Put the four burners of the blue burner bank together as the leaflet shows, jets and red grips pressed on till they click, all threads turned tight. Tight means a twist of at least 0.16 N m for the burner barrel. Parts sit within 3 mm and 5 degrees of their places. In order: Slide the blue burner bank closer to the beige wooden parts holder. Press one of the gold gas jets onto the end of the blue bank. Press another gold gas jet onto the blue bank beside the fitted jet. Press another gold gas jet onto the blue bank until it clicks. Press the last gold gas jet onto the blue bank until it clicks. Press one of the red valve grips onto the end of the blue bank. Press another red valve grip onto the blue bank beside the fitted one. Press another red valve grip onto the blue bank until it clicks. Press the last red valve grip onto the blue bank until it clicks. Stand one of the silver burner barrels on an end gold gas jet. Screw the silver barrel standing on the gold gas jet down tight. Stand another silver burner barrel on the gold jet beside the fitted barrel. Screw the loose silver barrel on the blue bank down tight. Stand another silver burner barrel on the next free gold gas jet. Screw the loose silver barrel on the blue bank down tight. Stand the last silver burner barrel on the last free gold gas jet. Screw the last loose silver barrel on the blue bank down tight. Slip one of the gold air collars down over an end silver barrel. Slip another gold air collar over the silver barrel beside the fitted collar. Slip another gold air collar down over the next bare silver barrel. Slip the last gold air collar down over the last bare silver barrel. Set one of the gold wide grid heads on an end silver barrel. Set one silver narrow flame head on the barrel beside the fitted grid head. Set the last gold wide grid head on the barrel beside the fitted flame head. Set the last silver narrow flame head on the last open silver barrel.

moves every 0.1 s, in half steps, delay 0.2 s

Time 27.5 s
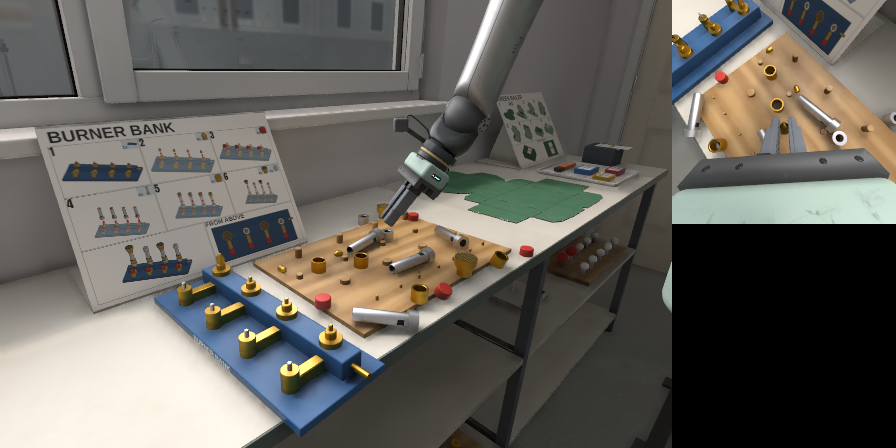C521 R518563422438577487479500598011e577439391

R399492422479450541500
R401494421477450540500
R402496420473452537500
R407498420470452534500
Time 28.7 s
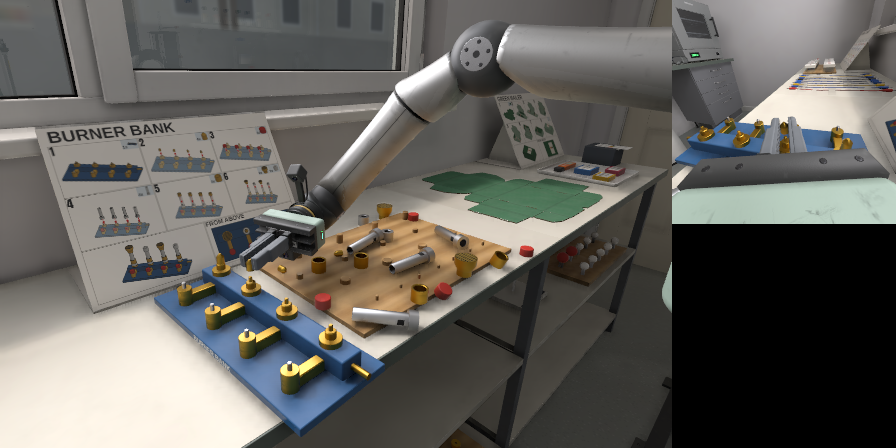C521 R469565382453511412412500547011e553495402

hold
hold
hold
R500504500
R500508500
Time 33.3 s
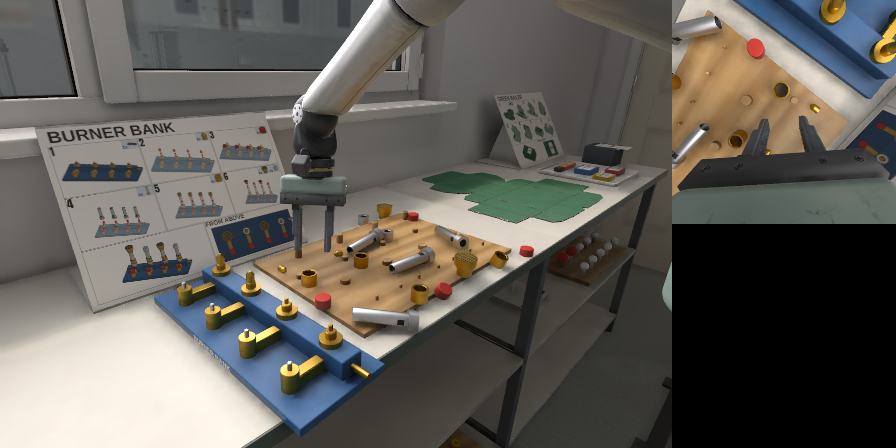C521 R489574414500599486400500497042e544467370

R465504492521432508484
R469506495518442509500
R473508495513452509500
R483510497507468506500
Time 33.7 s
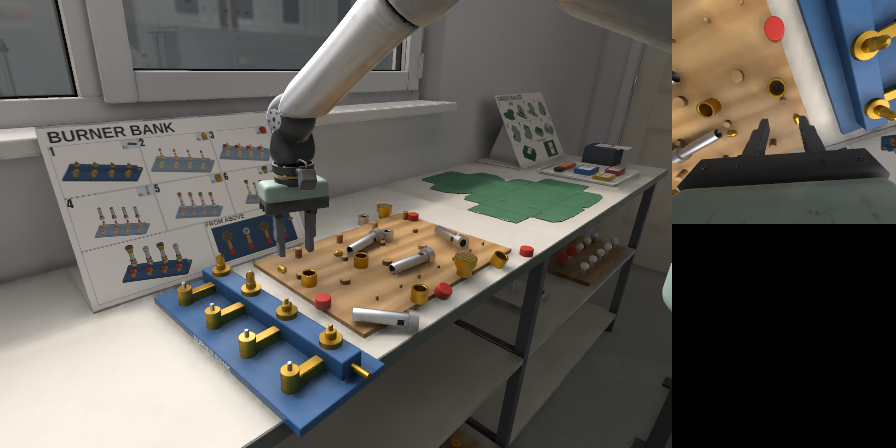C521 R481574413498600503415500447026e543467365

R492514497504484503500
hold
hold
R500500500
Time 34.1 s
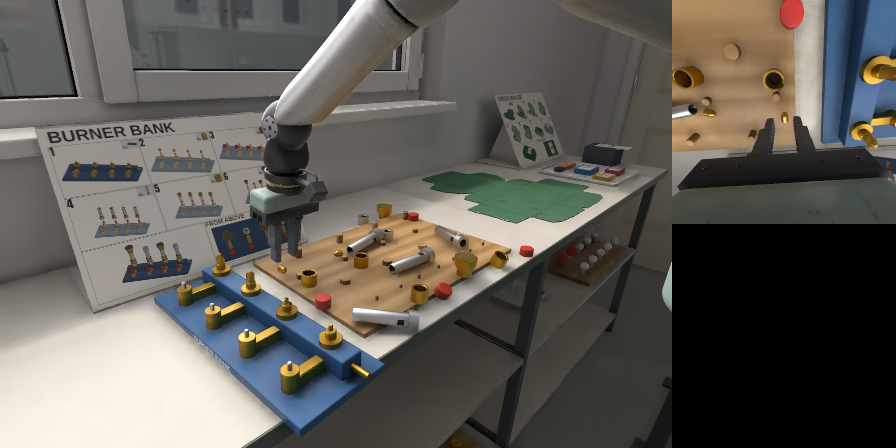C521 R478577412493599508428500430026e543467365

hold
hold
R498510501500504500500
R498520501500506500500
R498524501
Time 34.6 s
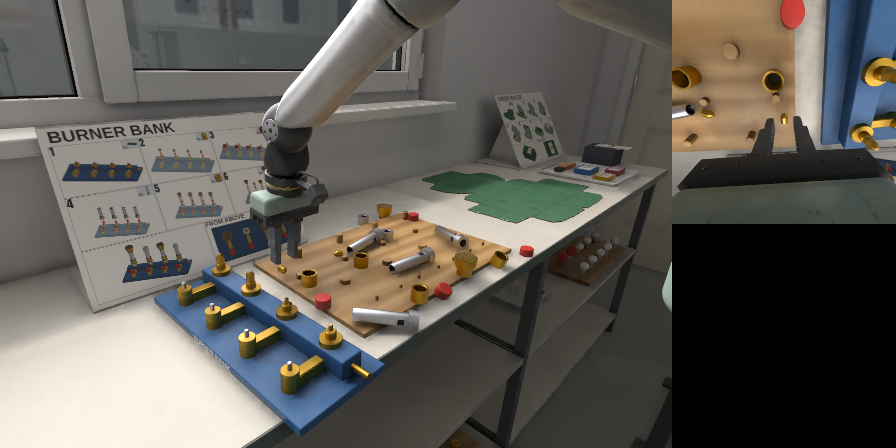C521 R478578412493599508427500432026e543468365

R498524501
R500522500
R500516500
hold
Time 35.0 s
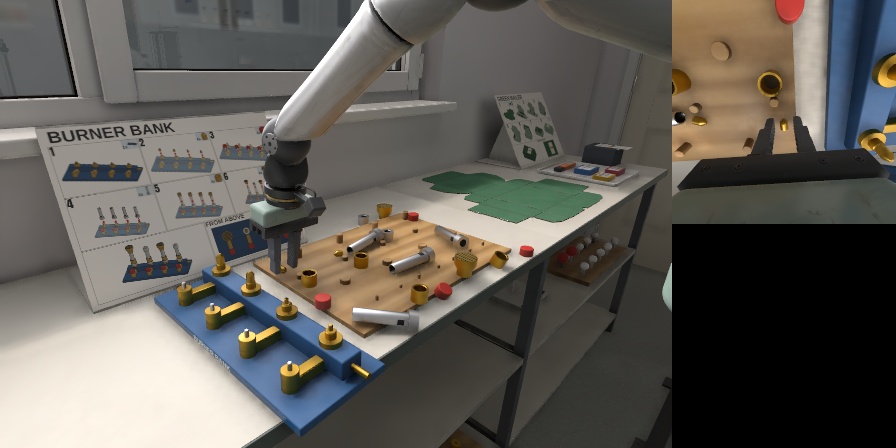C521 R478583413493599508426500433026e541471366

hold
hold
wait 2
R500500500500502500474
hold
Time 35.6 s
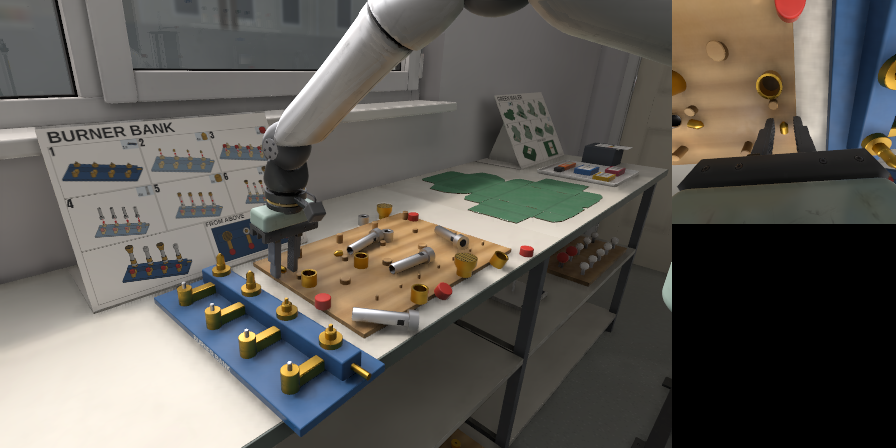C521 R478584413493599508426500433026e541472366

hold
hold
R502492499
R503476496497502499500
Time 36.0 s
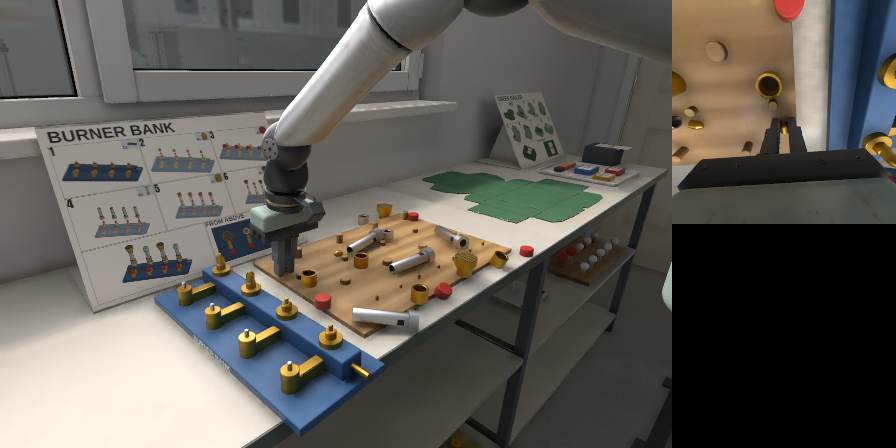C521 R478584413493599508426500433011e541472366

R505462482487510491500
R511456462471524476500
R516460446457534470500
R517468439450538469500
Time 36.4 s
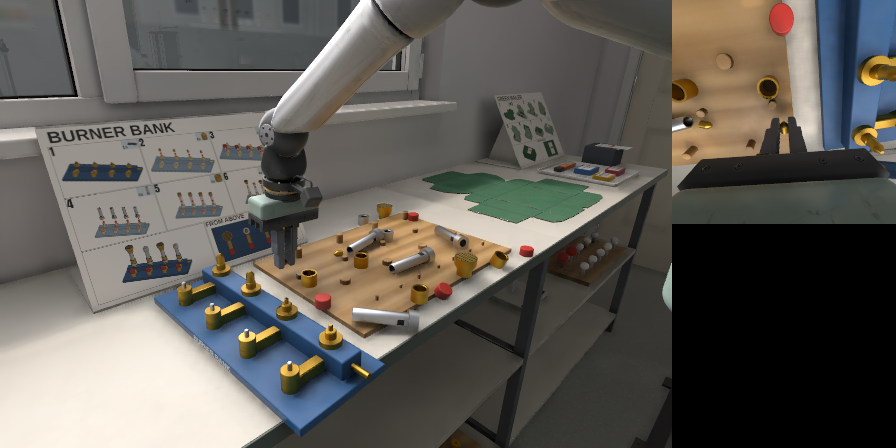C521 R479577408502600497420500440011e542471367

R518474436444540471500
R515480433442540476500
R511482435440540482500
R509482434439540484500
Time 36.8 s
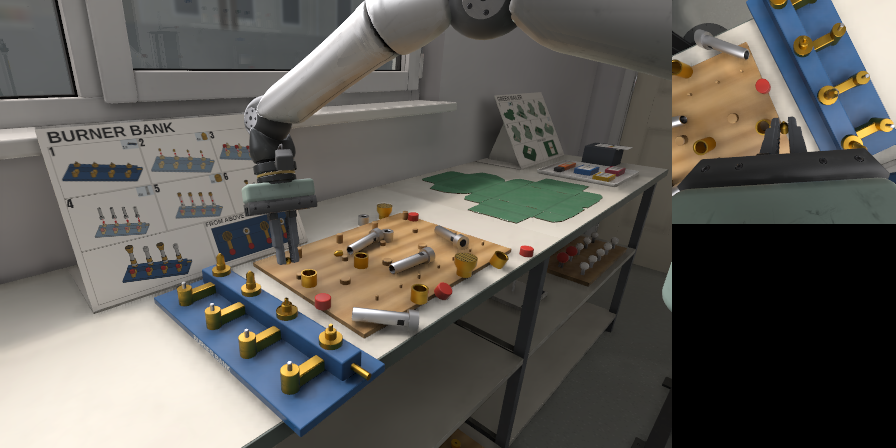C521 R483570394515588456406500467011e543479377

R505482436438540490500
R504484438437540494500
R503484441437540499500
R502484444439540502500e522506541
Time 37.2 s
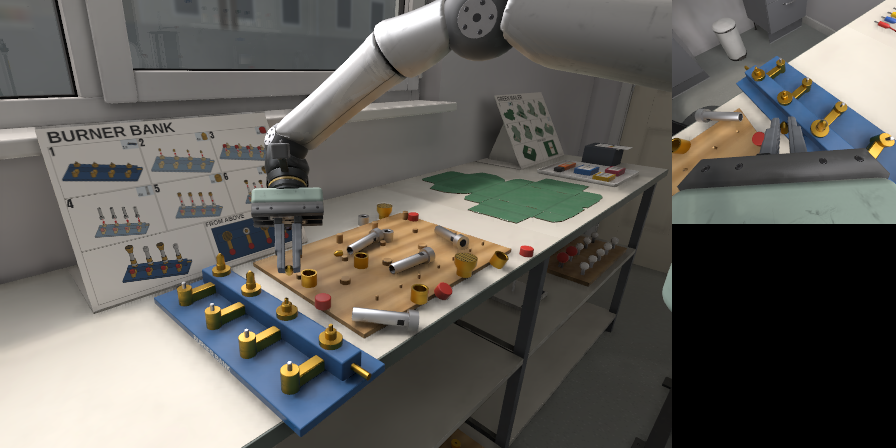C521 R484567380502558418400500497011e546483387

R501488451445538506500
R501492460453532509500
R501498473467522509500
R499508485482512504500
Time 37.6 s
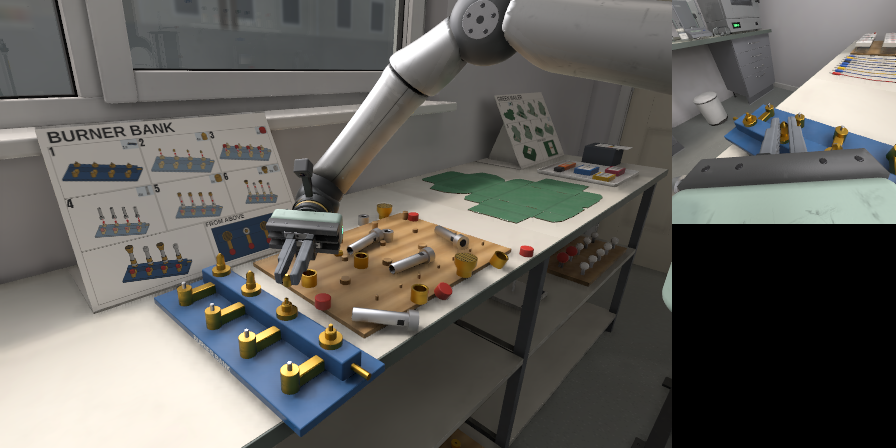C521 R484564369476519405403500525011e551484396

R499510494492506502500
R501504497
hold
hold
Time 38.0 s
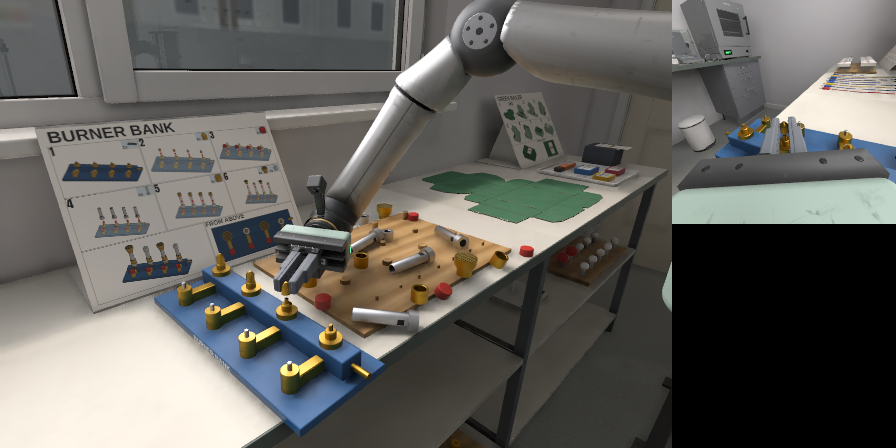C521 R484565367470510405405500531011e552487398

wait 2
R500504500
R500508500
R500512500
R500514500
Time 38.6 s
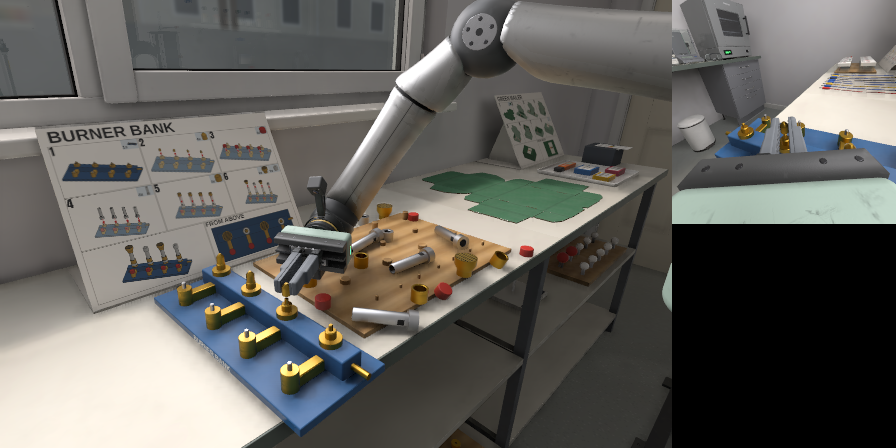C521 R484566367470510405405500530011e552488398

hold
R500506500
hold
hold
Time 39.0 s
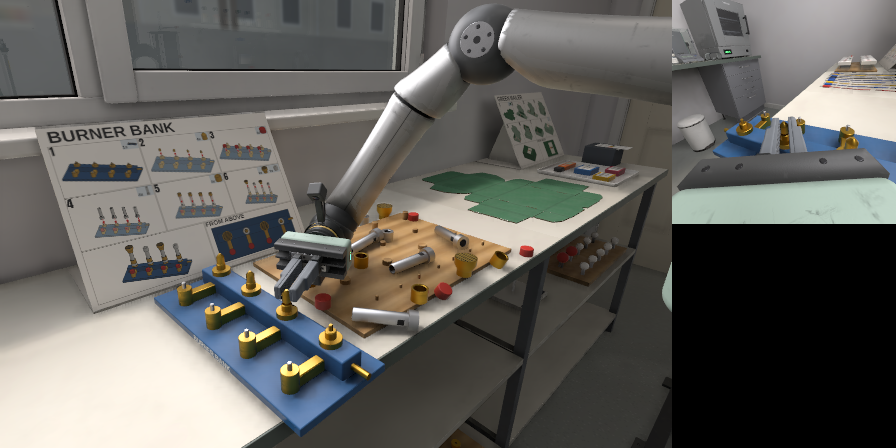C521 R484568367470510405405500530011e551490398

R500508500
R500516500
R500520500
R500526500
R500528500
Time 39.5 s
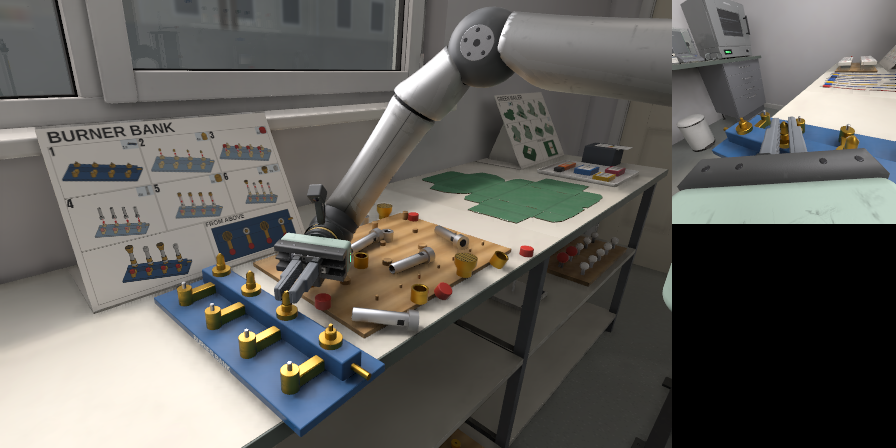C521 R484568367470509405405500530011e551492399

R501526502
hold
hold
R500514500504500498500
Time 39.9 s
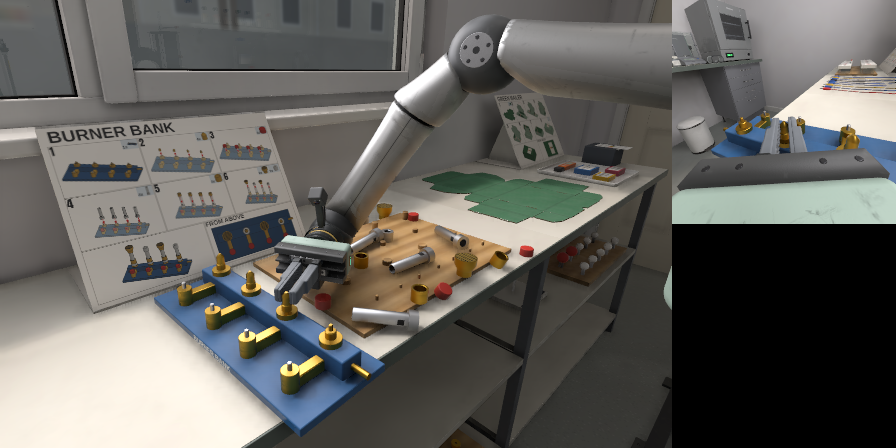C521 R484569366470507405405499530011e551493399

R500502500500500500513
R500500500
hold
hold
R501498502
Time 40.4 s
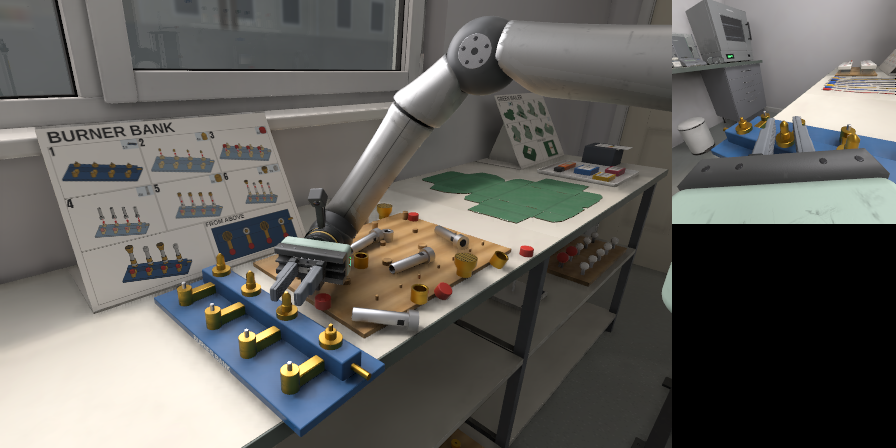C521 R484569366470506405405499530024e552493399

R503492507506494499500
R506486517514488496500
R516490539528474493500
R526500560543458493508
